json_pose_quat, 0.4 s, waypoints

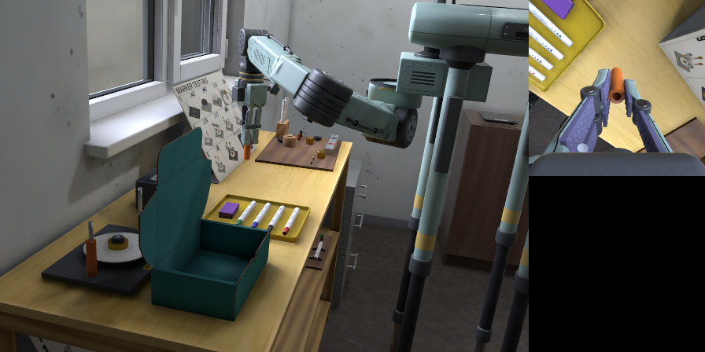R 590 41 163, 0 -1 -100, 73 -69 1, 16. Base. Camera 229 1382 521, 21 -92 -32, -97 -25 7
{"arm": {"position": [0.590, 0.041, 0.163], "rotation": [0.005, 0.919, 0.395, -0.002], "gripper": 0.016}, "base": [0.000, 0.000, 0.000]}

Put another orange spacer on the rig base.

{"arm": {"position": [0.640, 0.187, 0.180], "rotation": [0.001, 0.847, 0.531, 0.002], "gripper": 0.007}}
